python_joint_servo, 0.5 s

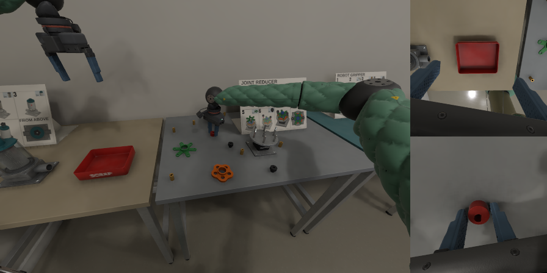R joints 100 17 -103 91 -80 80 -73, 787 96 19, 0 0 -100, 58 82 0, 35. L joints 2 115 19 113 121 -98 35, 555 523 343, 0 1 -100, 11 -99 -1, 110. Torso joints 555. Base. Camera 147 21 450, 80 15 -58, 19 -98 0
right.servo_j([1.752, 0.297, -1.792, 1.587, -1.404, 1.398, -1.271])
right.gripper.move(0.035)
left.servo_j([0.034, 2.014, 0.336, 1.965, 2.113, -1.708, 0.612])
left.gripper.move(0.110)
torso.move(0.555)
base.move(0.000, 0.000, 0.000)

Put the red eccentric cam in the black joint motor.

right.servo_j([1.755, 0.296, -1.791, 1.585, -1.400, 1.402, -1.255])
right.gripper.move(0.000)
